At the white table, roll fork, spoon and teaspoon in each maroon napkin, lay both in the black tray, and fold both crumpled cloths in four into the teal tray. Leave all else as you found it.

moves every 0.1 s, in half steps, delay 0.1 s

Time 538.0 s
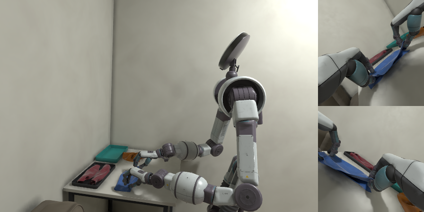C508 R471660609447585498415447497000t520549652i528565655m506564654e620637672 L464663559450581530570558459010t521457653i530427655m506427654e609627476

Lt500504500i500496500m500495500
L500498500t500507500i500493500m500493500
L509496495
L519494489
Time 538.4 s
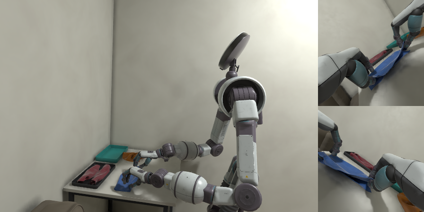C508 R471660609447585498415447497000t520549652i528565655m506564654e620637672 L465662558450581530570558459025t521464653i530420655m506419654e609627475

L527494485
L525492484
L525494484
L522492486t500498500i500502500m500502500
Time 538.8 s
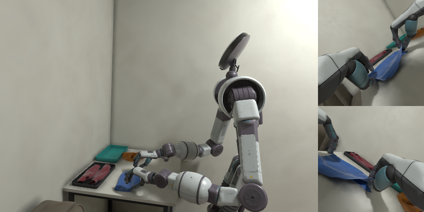C508 R471660609447585498415447497000t520549652i528565655m506564654e620637672 L470661555450581530570559459026t521465653i530419655m506419654e614625472

L518488490t500497500i500501500m500501500
L512478495t501493498i500504499m500502499
L507474496t500497500i500502500m500502500
L507476496t500498500m500501500
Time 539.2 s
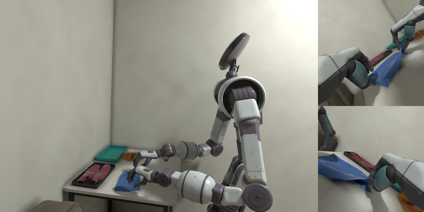C508 R471660609447585498415447497000t520549652i528565655m506564654e620637672 L473657554450581530570558459019t522460652i530422654m506421654e617624470

L506474495t500493499i500505499m500503500
L506476495t500500501i500501500m500502500
L503484497t500501500m499500500
L502494499t500494498i500504499m500502499
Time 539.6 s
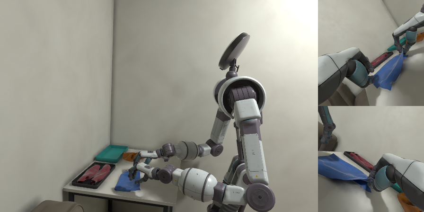C508 R471660609447585498415447497000t520549652i528565655m506564654e620637672 L474653553450581530570558459016t522459653i530424654m506423654e619623469

Lt499500500i500500501m500501500
Lt500500501i500499500m501500500
L497500503500502500500t500497500i500502500m500501500
L490498513499508498500t500501501i500502500m500502501
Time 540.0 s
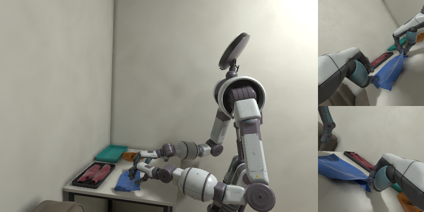C508 R471660609447585498415447497000t520549652i528565655m506564654e620637672 L474653553450581530570558459011t521456653i530426654m506424654e618623469

R497502500 L481494524497516497500t500498499i500502500m499500500e432474458
R494504500 L472490535495526494500t501495498i500503499m500502499e397454438
R493504501 L465492543494530492500t500501500i500501500m500502500e368434428
R494500502 L462490545494532492500t500499500m500501500e352418431
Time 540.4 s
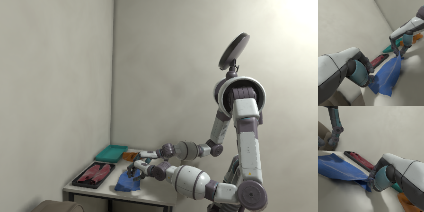C508 R470660609447585498415447497000t520549652i528565655m506564654e620637672 L469651560457584534564555447006t522453652i530428654m506426654e599615458

R497504503500500500500 L467498544495534491500t499504502i500498501m500499501e355418447
R497504503 L467498544495534491500t500503501m500499500e369428470
R496502501 L467500544494532492500t500498500i500502500m500502500e384446494
R494500500 L467500544493532495500t500499500i500501500m500501500e397460512
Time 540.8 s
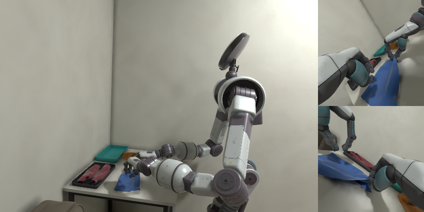C508 R469661610447585499415447497000t520549652i528565655m506564654e619637672 L462650570470587539553549430010t521457653i530427655m506426654e573602452

R497504500 L469506547493534495500t500498500
R496502501 L468506548493534495500t500501500m500501500
R494500502 L469508550493534495500
R494502502 L472512547490532495500t500501500
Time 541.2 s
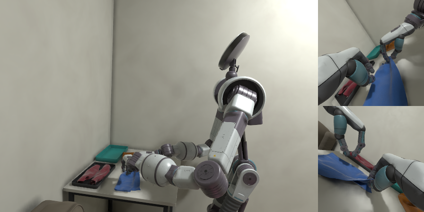C508 R468662610447585499415447497000t520549652i528565655m506564654e618637672 L457652579482590540536544417008t521456653i530428654m506427654e556600461

R496502501 L472514547492532497500
R496502501 L473516549492530497500
R496502501 L478522548493526495500
R496502501 L481528545496516498500
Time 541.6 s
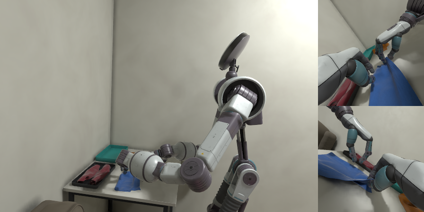C508 R467662610447585499415447497000t520549652i528565655m506564654e618637672 L452656589493592538518538409008t521456653i530428654m506428654e544603475

R496502501 L487536540
L492538531
R497498500 L493528522
L496516514
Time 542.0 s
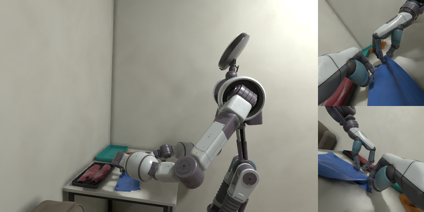C508 R467662610447585499415447497000t520549652i528565655m506564654e617637671 L449663597494592538515538409008t521456653i530428654m506428654e541606484

hold
hold
hold
R502506499 L502504499
R502512499 L502508499
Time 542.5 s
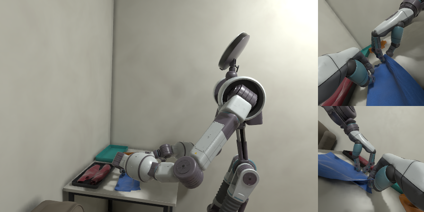C508 R467662610447585499415447497000t520549652i528565655m506564654e617637671 L449663597494593537515538409008t521456653i530428654m506428654e541606485

R503516497e505500496 L502510499
R502514499e504500499 L502508499
R502512499e505502496 L500506500
R504514499e506502495 L503510500
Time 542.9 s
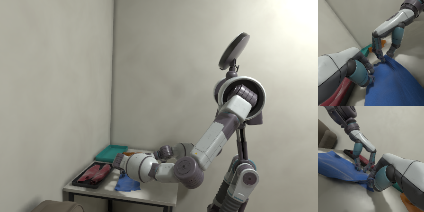C508 R467665610447585498415447497000t520549652i528565655m506564654e618637670 L449665597494593537516538409008t521456653i530428654m506428654e542607485

R502508499e505502496
Re502500499
hold
Lt500503501
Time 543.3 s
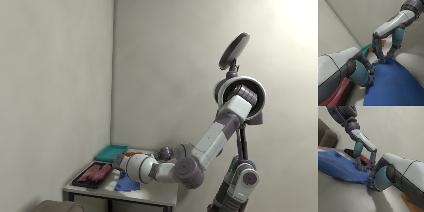C508 R467666610447585498415447497000t520549652i528565655m506564654e618637670 L450666597494593537516538409007t521454653i530428654m506428654e542607485

hold
hold
R500502500 L500504500t500503501
R500504500 L500506500t501504501
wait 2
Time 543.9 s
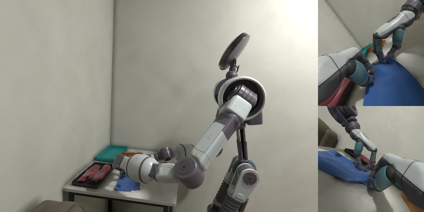C508 R467667610447585499415447497000t520549652i528565655m506564654e619637670 L450666597494593537516538409007t521454653i530428654m506428654e542607485

L500506503t501505501
hold
Lt500506502
R498502501 L500506500
R498504501 Lt501506502
Lt501507502
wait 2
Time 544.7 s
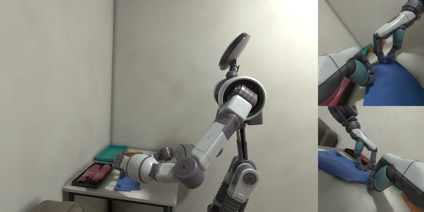C508 R467667610447585498415447497000t520549652i528565655m506564654e619637670 L450666597494593537515538409007t521455653i530428654m506428654e542607485

R503502500
R510502499 Lt500508501
R514502501
R514502501
R513502502 Lt500508502
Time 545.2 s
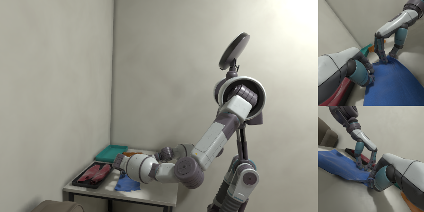C508 R470667610447585498415447497000t520549652i528565655m506564654e621638670 L450666597494593537515538409007t521455653i530428654m506428654e542607485

R511502501 Lt501508502
R511502501 Lt501509502
R513502500e512500505
R514502501e512500505
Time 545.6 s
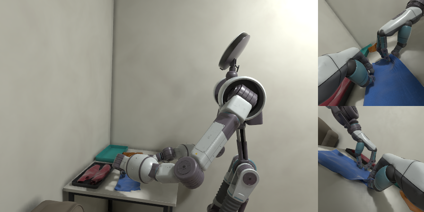C508 R472667610447585498415447497000t520549652i528565655m506564654e624638670 L450666597494592538515538409008t522456653i530428654m506428654e542607485

R513502502e514500504 Lt500509502
R513502502e513500502
R511502501e513500502
R507502499e508500501 Lt500509503
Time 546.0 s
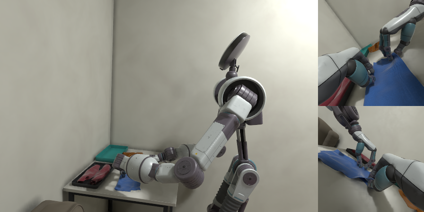C508 R475667610447585498415447497000t520549652i528565655m506564654e626638671 L450666597494592538515538409008t522456653i530428654m506428654e542607485

R503502500e504500499
Re503500500
Lt499509502
L502506499i500499500m500499500
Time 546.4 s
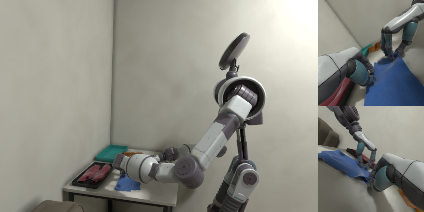C508 R476667610447585498415447497000t520549652i528565655m506564654e627638671 L450665597494592538516538409008t522456654i530428654m506428654e542607485

R497498500 L502490496t498510501e495490488
R497494500 L501470492t498510501
R497490500 L500452484500498500500t498509500i500498500m500498500
R499486498500500497500 L507448478501494502500t500498499m500499500
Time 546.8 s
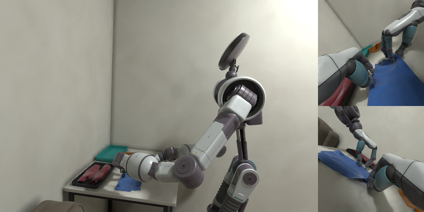C508 R475666610447585498415447497000t520549652i528565655m506564654e626638671 L450660595494593537516538409019t521466655i530427654m506427654e541604481

R499486498 L517460470504484502500t501495498i500497500m500498500
R497486500500500497500 L522472461507476502500t501495499m500498500
R499488498500500497500 L529480454507470502500i500498500m500497500
R496486498500500497500 L534482447508470503500t500501500i500498500m500497500
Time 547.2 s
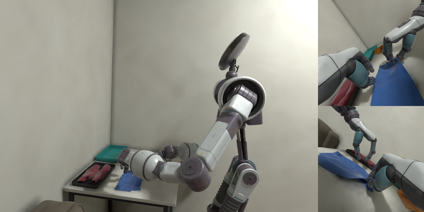C508 R475663610449586499414449497000t520549652i528565655m506564654e624637673 L455652587485591538532541415017t521461653i530424654m506423654e549602469

R496486498500500497500e485496510 L541484444508470503500i500497500m500497500
R499488498500500497500e485496510 L543488442508470503500i500498500
R499486498500500497500 L547490447508470503500t500502500i500498500m500498500
R497486500500500497500 L549494453508472503500
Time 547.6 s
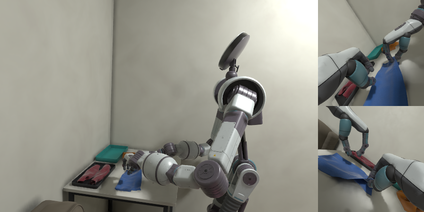C508 R475660609451587499413451497000t520549652i528565655m506564654e621636675 L462650576476589539546546424021t521463653i530421654m506421654e564598454

R496486498500500497500 L547494460507472502500t500503500i500497500m500498500
R497488500500502497500 L544498468505470503500t500501500i500498500e611550500
R497488500500502497500 L542502475505470506500t500503500i500497500m500497500
R497486500500500497500 L540506479504470507500t500501500i500499500m500499500
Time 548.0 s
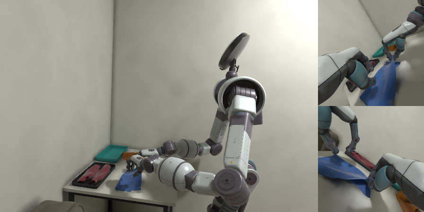C508 R474657609452588499412452497000t520549652i528565655m506564654e619636675 L471649568464586537561552439027t521465653i530418654m506418654e585607452

R499486498500500497500 L541512481502468506500t500503500i500497500m500497500
R497486500500500497500 L540516482502468506500t500501500i500499500m500499500
R496486498500500497500 L540520482502468506500t500504500i500497500m500497500
R497486500500500497500 L540522485502468506500t500502500i500499500m500499500
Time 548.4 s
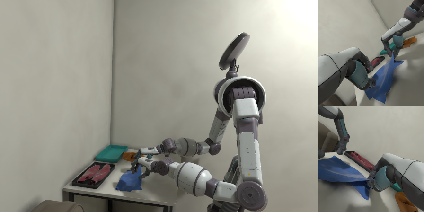C508 R473654609454589499411454497000t520549652i528565655m506564654e616635676 L478651564454583531569555453030t521467653i530417654m506417654e614623469

R499488498500500497500 L538524489501470504500t500504500i500497500m500497500
R499488498500500497500 L535524491501472504500t501501500i500499500m500499500
R497492500 L527522495501476504500t501502500i500497500m500497500
R497494500 L520520499501482502500
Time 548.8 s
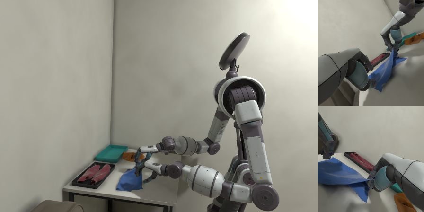C508 R473652609455590499411455497000t520549652i528565655m506564654e614635676 L485655562446581523575558469036t521470653i530414654m506414654e637632491

L511512501500490500500
Lt500501500
hold
hold
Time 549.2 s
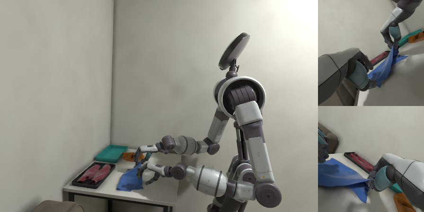C508 R473651609455590499411455497000t520549652i528565655m506564654e614635676 L487656562445581521576558472038t522471653i530413654m505413654e641633498

hold
R500500500
hold
L500500503
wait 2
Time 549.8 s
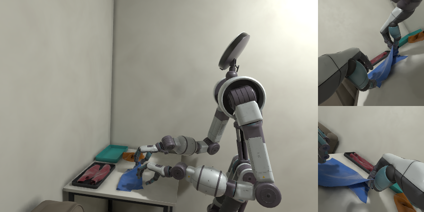C508 R473651609456590499411455497000t520549652i528565655m506564654e614635676 L486656562446581521576558472039t522471653i530412654m505413654e641633498

hold
R500502500500500497500 L500502503497506497500
L497500505495514494500t500501500i500499500m500499500
R499504498500500497500 L492500509492522488500
R499506498500500497500 L491500511491526487500t500502500
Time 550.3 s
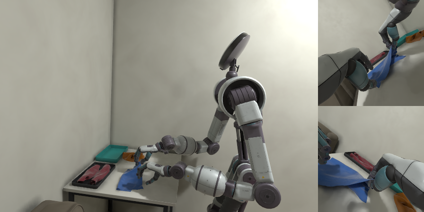C508 R473652609457590499410457497000t520549652i528565655m506564654e613635676 L486656563449583522576556466039t521471653i530412654m505412654e634631488

R500506500499500496500 L490500513490526485500
R500504500500500494500 L493500514491528484500i500499500m500499500
R500504503 L493500514491528484500
R498504501499500496500 L491500511491528484500t500501500i500499500m500498500
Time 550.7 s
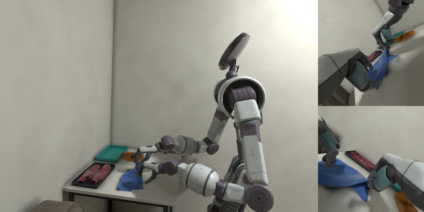C508 R473653609459591499409459497000t520549652i528565655m506564654e612635676 L485656567464590524572543446042t521473653i530411655m505411654e614623469

R500506500499500496500 L491502511491528484500i500499500
R499504498499500496500 L491500511490528485500t500501500
R500506500500500494500 L493502511490528485500
R500504500 L493500511490528488500
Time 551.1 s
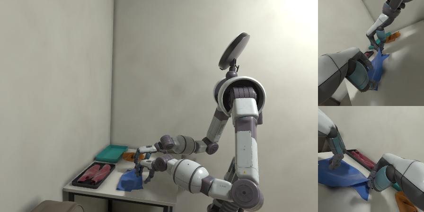C508 R473654609462593499408462497000t520549652i528565655m506564654e611634676 L484657569477594523565533431044t521474653i530410655m505410654e593613457

R498502501500500497500 L492502512488528489500
R500504500500500497500 L492506512487528490500
R498504501499500496500e488496508 L492506512488530492500
R500506500499500496500 L492506509488530492500
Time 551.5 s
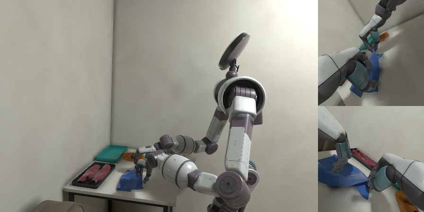C508 R473655609464593499407464497000t520549652i528565655m506564654e610634676 L483658571487598517552522417044t521474653i530410655m505410654e577606455

R498504501499500496500 L492506509488528492500
R500504500502500496500 L492508512488528492500
R500502500502500496500 L493510511486526493500
R500504500 L495510510486524493500
